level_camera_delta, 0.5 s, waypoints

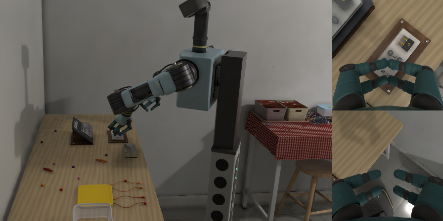R -75 682 2272, -32 91 28, 66 0 75, 21, tips 19 -19 109, 19 18 109, -19 18 109, -19 -18 109. L -208 734 1996, -31 91 28, 67 0 74, 0, tips 19 6 108, 19 -7 108, -19 -7 108, -19 7 108. Base. Camera 765, 2 29 96, 100 -6 0

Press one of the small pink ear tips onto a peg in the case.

Rt500500500i500500500m500500500r500499500 L446500312500482500519t500512501i500489501m500488501r500511501 B500500500
